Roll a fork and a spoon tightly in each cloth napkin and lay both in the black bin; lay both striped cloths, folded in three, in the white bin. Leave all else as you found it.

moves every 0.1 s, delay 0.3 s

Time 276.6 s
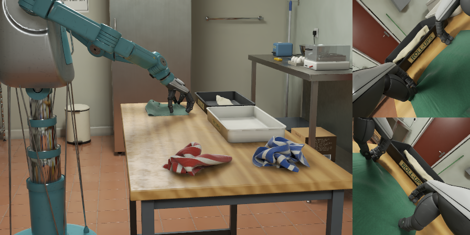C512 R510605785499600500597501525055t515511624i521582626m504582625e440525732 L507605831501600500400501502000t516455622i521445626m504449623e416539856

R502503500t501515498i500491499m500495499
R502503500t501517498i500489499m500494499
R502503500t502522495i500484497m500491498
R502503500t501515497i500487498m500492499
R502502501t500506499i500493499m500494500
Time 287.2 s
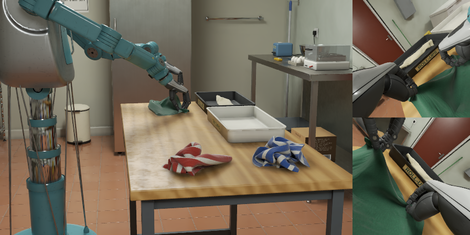C512 R509605791501600500597499525000t515546620i521558624m505557622e439526736 L505591831505599486400505503000t516455623i521445626m504449623e410544864

R500501499t503515493i499486494
Rt503516493i499485494m500497499
Rm500497499
Rm500496499
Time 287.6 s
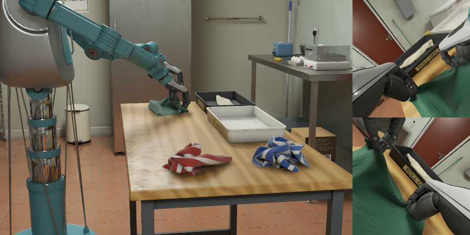C512 R509605791501600500597499525000t515545621i521557624m504556623e439526736 L505591831505599486400505503000t516455623i521445626m504449623e410544865

Rt503517493
R500500499t503517492i499484494
R499496499500500500500 L497498499
R497492499501500499500t503517492m500495498 L494495499
R496488500502500499500i499483493 L491494499500499499500e494504508
R495488499t503518492 L491494499e493504508
R495488499502499500500i500483493m501495498 L491495498
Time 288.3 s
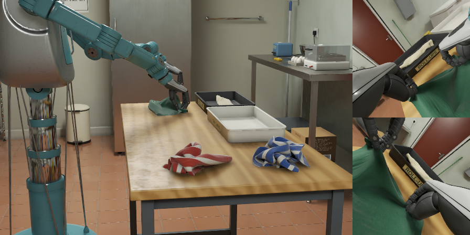C512 R508604790501600501597499525000t515546621i520557625m504556624e440526734 L504590830505599486400505503000t516455623i521445626m504449623e409545865

R494489499502499499500 L491495499
R494489498502500499500t504519491 L491495498
R492490498 L490496498500501499500e495503508
R492490498502500500500i499482493 L490496499e495502509
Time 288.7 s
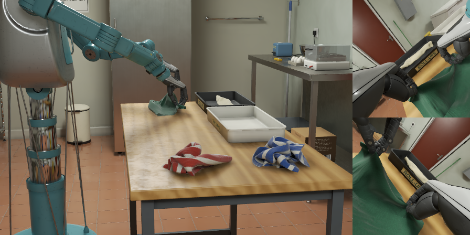C512 R506599790502600503597497526000t514546622i520557625m504556624e440524727 L500588830506599486400506502000t516455623i521445626m504449623e406546868

R492491499502500499500 L490497499
R491491499 L490497498500500500500
R490493498501500500500m500494497 L490497499
R489493498502500500500 L491497499
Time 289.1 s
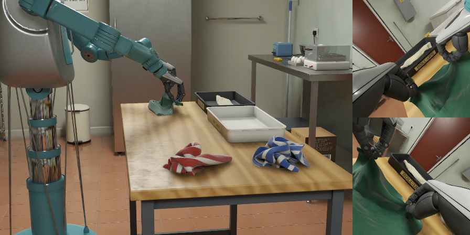C512 R503595790503600506597496526000t515546622i522557625m504556624e440523722 L496586830507599486400507503000t516455623i521445626m504449623e404548871

R489494498502500499500 L490498499
R489495498502500499500 L489498498501500499500
R488496498t503520491 L490497499
R488496498502500500500 L490498499
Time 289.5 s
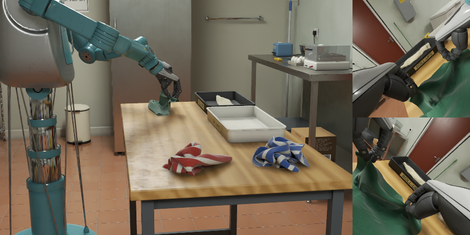C512 R499592789504600508597494525000t515545622i523556625m504555624e439523717 L492585829507599487400507502000t516455623i521445626m504449623e401549872

R488497498e498499490 L490499499
R488498498502500500500t503520490i497482492e498499491 L490499498
R489498499 L490499498
R493499499501500499500 L494499499
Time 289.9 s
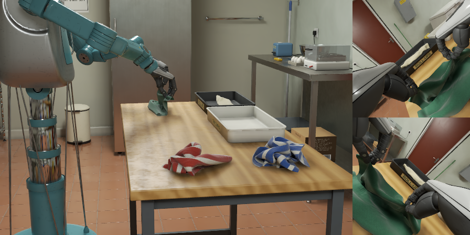C512 R494590788505599511596492525000t515546622i523557625m504555624e437524712 L487584829508599487400508502000t516455623i521445626m504449623e398551874

R497500499
hold
hold
L500500500500500499500
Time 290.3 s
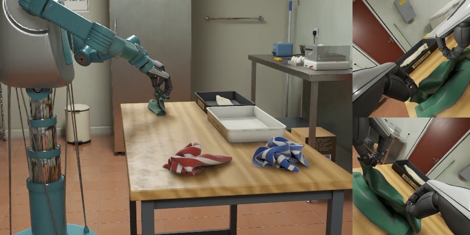C512 R490589788506599512596491525000t514546622i520557625m504555624e436524710 L484583828508599487400508503000t516455623i521445626m504449623e396552874

L499500500
R496501500500500499500 L495502500500500499500
R491503499500500498500 L490503499500500498500
R488504497501500497500 L487504499500500497500
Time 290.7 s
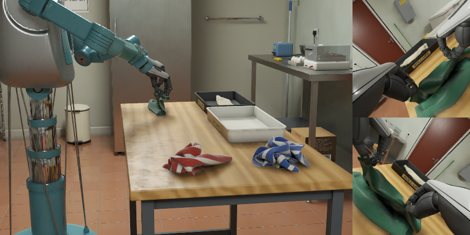C512 R490589788506599512596491525000t514546622i520557625m504555624e436524710 L484583828509599487400509503000t516455623i521445626m504449623e396552874

R487503497501500496500 L487504499500500496500
R488503497501500497500 L488505498500500496500
R489504498501500497500 L488506498500500497500
R489505498501500497500 L488507499500500497500
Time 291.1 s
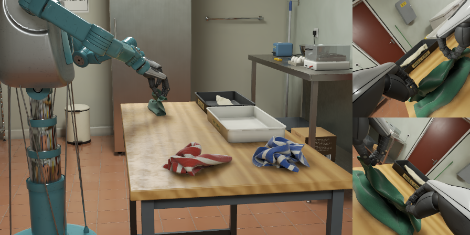C512 R486590787510599513596487525000t514546622i520557625m504555624e433526707 L480585828512599488401512502000t516455623i521445626m504449623e390555876

R489505498501500496500 L489507499500500496500
R489505498501500497500 L489507499500500496500
R489505498501500497500 L489508499500500497500
R489506498501500497500e494505496 L489508499500500497500
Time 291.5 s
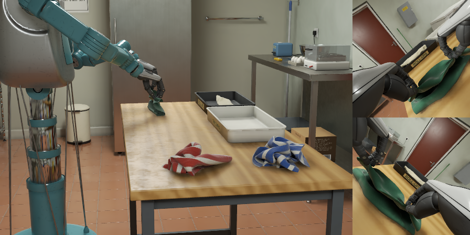C512 R482592786514598514595482525000t514546622i520557625m504555624e430530705 L475587827517598487402517502000t516455623i521445626m504449623e384557877

R489507498501500497500e494505497 L490508499500500497500
R490507498501500497500 L490509499500500497500
R490507498501500496500 L491510499500500496500
R490508498501500496500 L491510499500500496500
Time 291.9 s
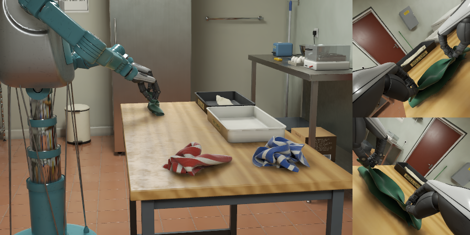C512 R477594786519597516594477524000t514546622i520557625m504555624e427532703 L471590827522597487403522502000t516456623i521445626m504449623e378559877

R490508498501500497500 L491510499500500497500
R491508499501500497500 L491510499500500497500e488502502
R491508499501500497500 L492510500500500497500
R494505499 L495506500500500498500
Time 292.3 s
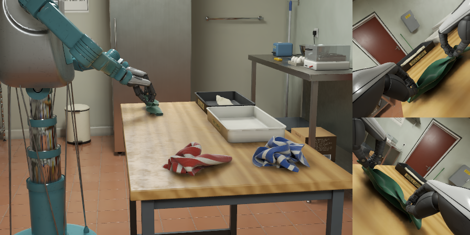C512 R473597785524596517593472524000t514546622i520557625m504555624e423536702 L467594827527596487404527502000t516455623i521445626m504449623e371560877

R498502499500500499500 L498502500
hold
hold
hold
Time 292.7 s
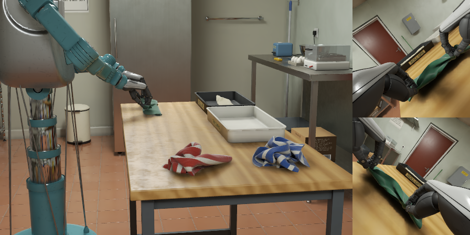C512 R470600785527595518592469524000t514546622i520557625m504555624e421538702 L465597826530594487405531502000t516455623i521445626m504449623e368561877

R499502501499500501500 L501503500501500501500
R499504501498500502500 L501507499501500502500
R499505500497500503500 L501508499501499503500
R499505499498500503500 L501508500501499503500
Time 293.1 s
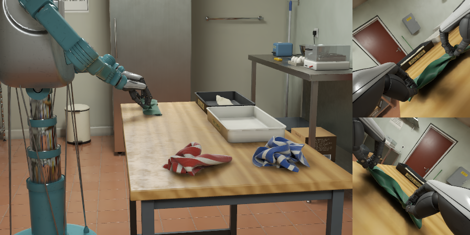C512 R470600785527595518592469524000t514546622i520557625m504555624e421538702 L465598827530595488405530503000t516455623i521445626m504449623e368561877

R499506500498501503500 L501508500502500503500
R499506500498501503500 L501508500502500503500
R499503500498500503500t503512495i500488495m501498499 L500505500501500504500t502487494i499512495m501500500
R498501500498500504500t502496500i500499498m500504501 L499502500500500505500t500503499i500500498m501492501
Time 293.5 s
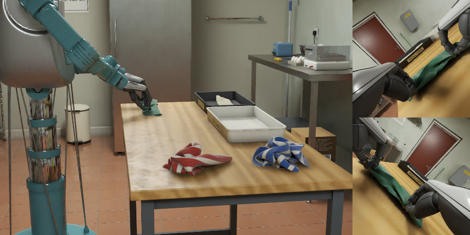C512 R470603784523596514593474524000t514546622i520557625m504555624e422538703 L465602826526596490403526502000t516455623i521445626m504449623e370561876

R497500500498500505500t501485502i500506500m500508502 L498500500500500505500t500514501i500491499m500487502
R498500500499500505500t501483502i500507500m500509501 L498500500500500505500t500516502i500490500m500487502
R499499500499500504500t500486502i500507501m500506501e506494501 L499500499500500505500t500513502i500491501m500493502
R499500500499500504500t500495501m500502500 L499500499500500505500t500505501i500497501m500498501
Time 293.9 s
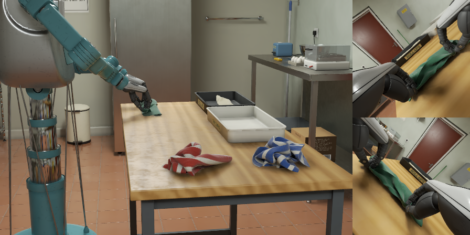C512 R469604784517598511595480525002t515541623i521558624m504559625e423537704 L464603826519598491402520503001t515459622i521443624m504442624e372561876

R498500500499500505500i500501500 L498500500500500504500
R497500500499500505500t500499500i500501500m500501500 L497500500500500504500t500501500i500499500m500499500
R495500500499500504500t500499500 L496500500500500505500m500499500
R493501499498500504500 L494500499500500505500
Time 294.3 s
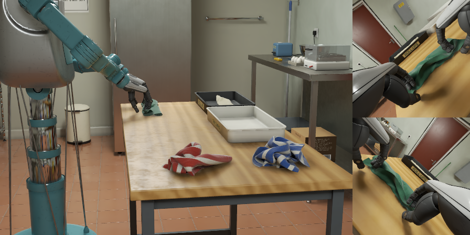C512 R468604784511599510596487525021t515529625i521565625m504565625e425535705 L463603826513599491401513503021t515471624i521435626m504435626e374560876

R493501499498500505500 L493500499500500505500
R492500499499500505500 L492501498500500505500
R492500499499500505500 L492501499500500505500
R493499499499500504500t500498500i500502500m500502500 L492500499500500504500t500503500i500498500m500497500
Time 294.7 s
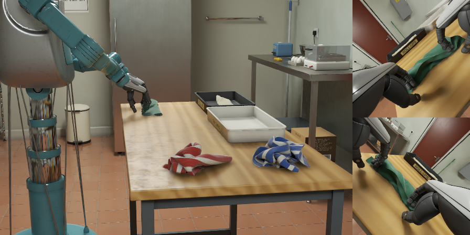C512 R465604784504600508597494525022t515528625i521565625m504566625e426535705 L461603826506599491400506503022t515472624i521434625m504434626e375560876

R495495499499500503500t500492500i500508500m500508500 L494496499t500508500i500492500m500492500
R498491498t500489500i500512500m500511500 L498491500500500501500t500511500i500489500m500489500
R506488494i500509500m500509500 L505488505
R514487490 L511487510
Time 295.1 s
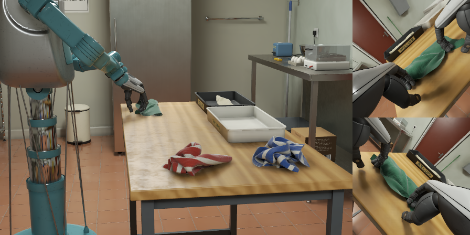C512 R462603784499600507597500525028t515525625i521568625m504568625e427534704 L458603826501600491400501503029t515475624i521431625m504431626e375560876

R516487489 L511487511
R512487491e505487492 L509487508
R508488493 L506488506
R507489495 L505489505
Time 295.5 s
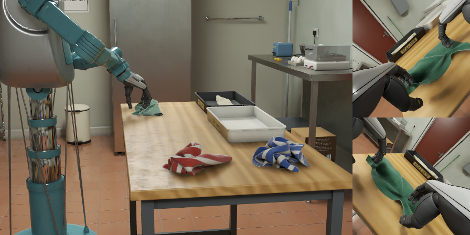C512 R466598780498600507597500525045t515517625i521577625m504577625e428530701 L461597829500600491400500503045t515483624i521423625m504423626e378559878

R507490495 L505491505
R506492495 L504493504
L502495503
L501498501
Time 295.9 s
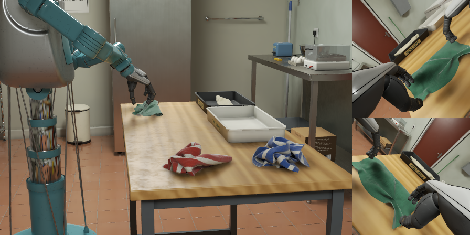C512 R469593777498600507597500525045t515517625i521577625m504577625e429526699 L463593831500600491400500503045t515483624i521423625m504423626e381557879

R500500500
hold
R501500500t500498500i500502500m500501500 L501500500t500502500i500498500m500498500
R506500499t500492500i500507500m500507500 L506500502501499500500t500508500i500492500m500493500
R511499498499501499500t500489500i500511500m500511500 L511500504502499500500t500508500m500492500
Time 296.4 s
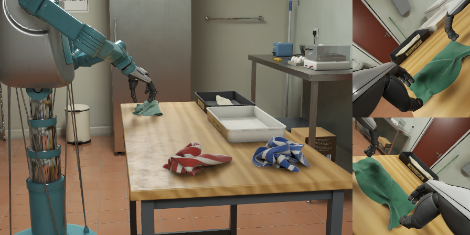C512 R470592777498600507597500525045t515517625i521577625m504577625e429525698 L464592832500600491400500503045t515483624i521423625m504423626e381557879

R515501498 L515501506502499500500
R516503498499502499500 L516502506502498500500
R516505498498502500500 L516504506502498500500
R515507498 L516506506502499500500
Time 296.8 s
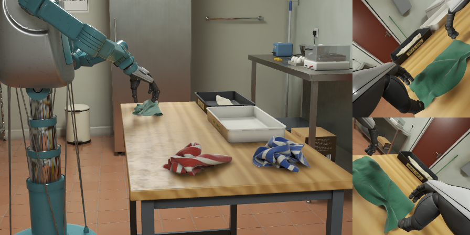C512 R474592776499600506597500524064t515507625i521587626m504587626e430525699 L468592833500600493400500501060t515491624i521415625m504415626e384556878

R513510498499501499500 L515509506502499500500
R511512499499502499500 L513511504502498499500
R508513499498502499500 L510513503502498499500
R507514499e502503508 L507514503
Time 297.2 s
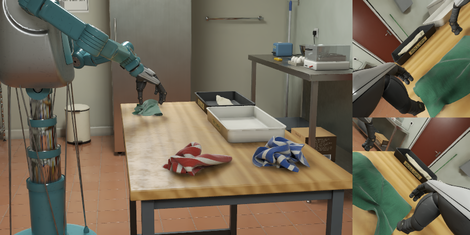C512 R480595775499600504597500522067t515506625i521588625m504588625e431525702 L475594836500600496400500499061t515491624i521415625m504415626e389555876

R504514500499501499500 L505514502501499500500
R503512500499501499500 L503513501502499500500
R501510500499501500500 L502511500
R501508500499501500500 L501509500501499500500
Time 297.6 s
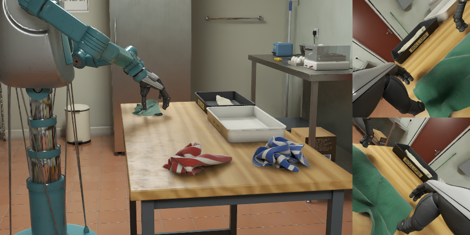C512 R483601775501600502598499520067t515506625i521588625m504588625e432527705 L478600837500600498400500497061t515491624i521415625m504415626e390555874

R501506500 L501506500
R500505500 L500504500
L500502500
hold
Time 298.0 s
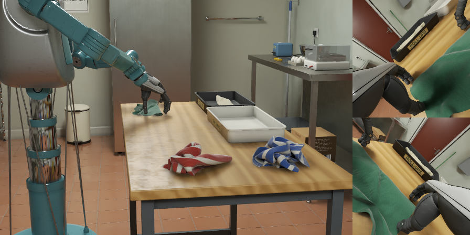C512 R484604775501600500598499519067t515506625i521588625m504588625e431529707 L479604837500600500400500496061t515491624i521415625m504415626e390556873

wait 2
R500500501t500501500 L500500499t500497500i500501500m500501500
Rt500505500i500497500m500498500 L500500497t500492500i500504500m500502500
R500500502t500502500i500498500 L499500496t500496500i500505500m500505500
R500500502t500504500i500495500m500495500 L499500497t500495500i500503500m500502500
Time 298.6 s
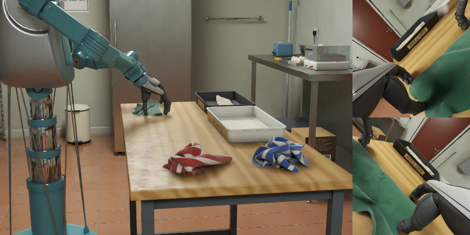C512 R484605775501600500598499519067t515506625i521588625m504588625e431530707 L479605837501600500400501496061t515491624i521415625m504415626e390556872

R500500502t500504500i500495500m500495500 L499500497t500499500i500502500m500502500
R500500502i500495500m500495500 L500500497
Rt500504500i500496500m500496500 Lt500493499i500506499m500504499e501499501
Rt500505500i500496500 Lt501486498i500510499m500506499
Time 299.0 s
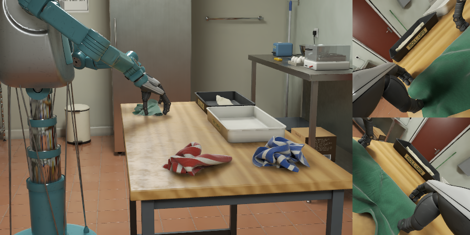C512 R484605776501600500598499519058t515510625i521583625m504584625e431530708 L478605836500600500400500496051t515485624i521420625m504418626e390556872

Rt501513498i500492499m500495499 Lt501482497i500512498m500508498
Rt501519497i500488498m500493498 Lt501486498i500510499m500507499
Rt501517497i500488498m500492499 L500500500t500494499m500506499
Rt501511498i500491499m500493499 L499500500t500499500m500504500
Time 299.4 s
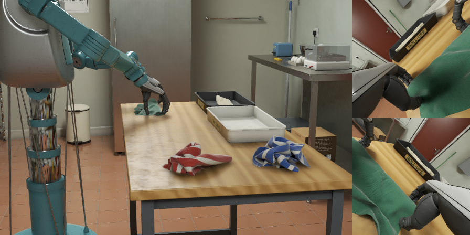C512 R484605776501600500598499519046t515517624i521577625m504579625e431530708 L478605835501600500400500496031t516473623i521429624m504424624e391556872

Rt500504500m500494500 Lt499503501i500500501m500503501
Rt499499501i500499500 L499500500t499504502i500499501
Rt499497502i500500501 Li500499501
Rt499495501i500502501m500500501 L499500500t500503501i500498500
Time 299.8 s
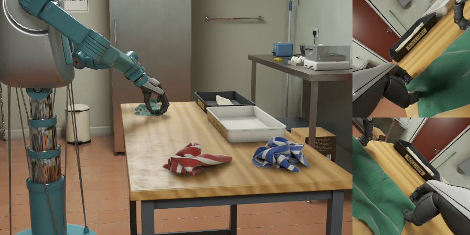C512 R484605776501600500598499519019t516533622i521565624m504570624e431530708 L478605835500600500400500496020t516467622i521435624m504430624e390556872

Rt500493501i500504501m500502501 Lt500504500i500497500m500499500
Rt500492501i500506501m500503501 Lt500505501
Rt500494501 Li500498501
Lt500503501
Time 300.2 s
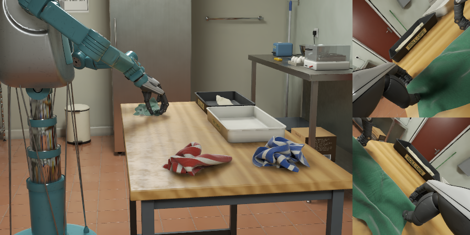C512 R484605776501600500598499519024t515528623i521567625m504569625e431530708 L478605835501600500400500496025t515472624i521432625m504431625e390556872

Rt500501500i500498500m500498500 Lt500499500i500501500m500502500
Rt500506499i500496499 L499500500t500495499i500503499m500501500
Rt501512498i500493499m500497499 Lt501488498i500506499m500502500
Rt501515497i500491498m500496499 Lt501485496i500509498m500503499
Rt501513496i500492498m500495498 Lt501486496i500508498m500504499
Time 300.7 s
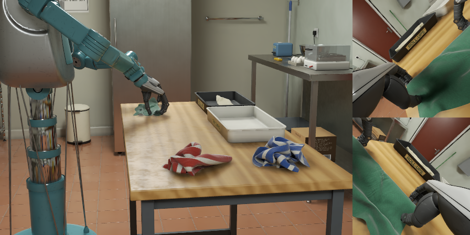C512 R484605776501600500598499519031t515524624i521570625m504570625e431530708 L478605835501600500400500496029t515475624i521431625m504431625e390556872

Rt501511497i500493498m500495499 Lt501489497i500507498m500505499
Ri500495499m500496499 L499500500i500505499m500504499
Rt500505499i500496499m500497500 Lt500495499i500505499m500504500
Rt500504499i500495499m500497500 L499500500t500494499i499505499m500503500
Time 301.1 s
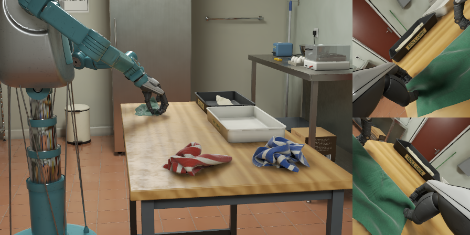C512 R484605776501600500598499519008t516539621i521561623m504565624e431530708 L478605835501600500400501496007t516459621i521440623m504435624e390556872

Rt500505499m500497500 Lt500494498i499506499m500503500
Rt500505499i500494499m500497500 Lt501493497i499507498m500503499
Rt500506498 L499501500t501492497i500508497m500503499
Rt500507498i499493498m500497500
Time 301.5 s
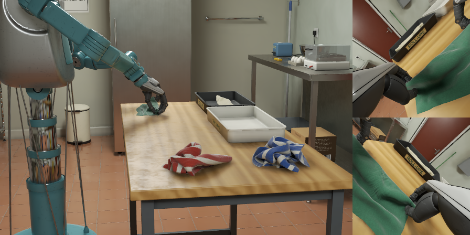C512 R484605776501600500598499519002t517543620i521558623m504561623e431530708 L477604835501600500400501496002t516457621i521441624m504439624e390556872

Ri499492498 L499500500
Rt500508497m500497499 L499500500i500508498
Ri500491497 L499500500
Rt501509497m500497499 Lm500502500
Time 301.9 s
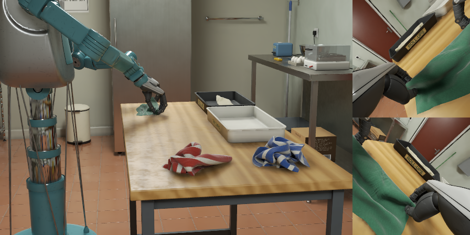C512 R484605776501600500598499519000t517543621i521558624m504558624e431530708 L477605835501600500400501496000t516457621i521441624m504442623e389556872

Lt501491497i499509497
Ri499491497
Rt500510497i499490497 Lt501490497m500502500
Rt500510496 Lt501490496i499510496
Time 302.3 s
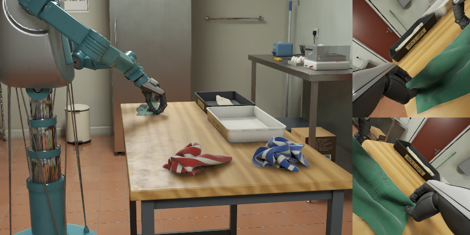C512 R484605776501600500598499519000t517543622i521558624m504556623e431530708 L477605835501600500400501496000t516457621i521442624m504443623e389556872

Rm501497499 Lm500502499
R500500500t500511496i499489496 L500499500t501490496m500502499
R500496500500500499500 L500495500501500499500
R500491500500501498500m500497499 L500491500501500498500
R500488500500501498500 L500489500500500498500
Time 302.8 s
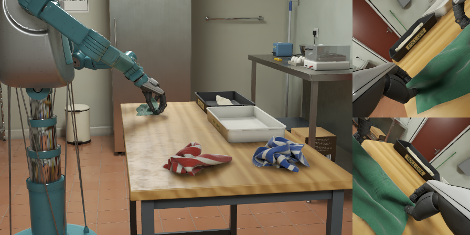C512 R484605776501600500598499519000t517543622i521558625m505556624e431530708 L477604835500600500400500496000t516457622i520441625m504444623e389556872

R501487500500500498500 L501488500500500498500
R501487500500500498500m500496499 L502487500500500498500
R501488500501500498500 L502487501500500498500
R502488501501500498500i500488496 L502487501500500498500
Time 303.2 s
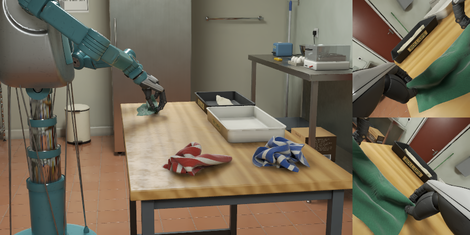C512 R484600776504600500598496518000t516543622i521558625m504556624e432529707 L477600835503600500400503496000t516457622i520441625m504444623e389556873

R502487500500500498500 L502488501501500498500
R502487501500500498500t501512495e504493498 L502488500501500498500
R503488500500500498500 L502488500500500498500
R503489500500500498500 L503489501500500498500
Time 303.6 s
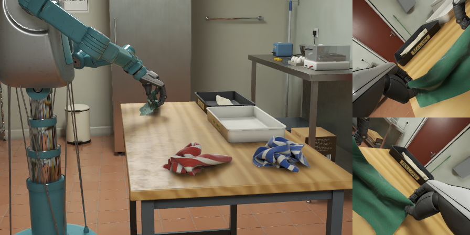C512 R485595776507600501598493518000t516543622i522557625m504555624e432527705 L478595835506600501400506496000t516457622i520441625m504444623e389556874

R503490500 L504490501
R503491501500500499500 L504490500500500498500
R504492501500500498500 L504491500
R503493500 L503493501500500499500
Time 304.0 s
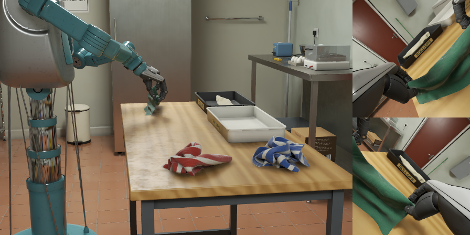C512 R486590776509600501598491518000t516543622i522557625m504555624e433525704 L479590835509600501400509496000t516457622i520441625m504444623e390555874

R503494500 L503494501501500499500
R502496500 L502496500
hold
hold
